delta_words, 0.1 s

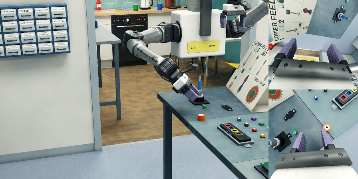R 256 524 1579, 68 71 -18, -27 1 -96, 48. L 489 253 1874, 0 100 0, -97 0 -24, 94. Camera 620, -1 30 96, 100 3 0

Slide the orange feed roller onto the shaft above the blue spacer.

R right 16 down 18 near 41 tipnear 1 cw 6 L right 0
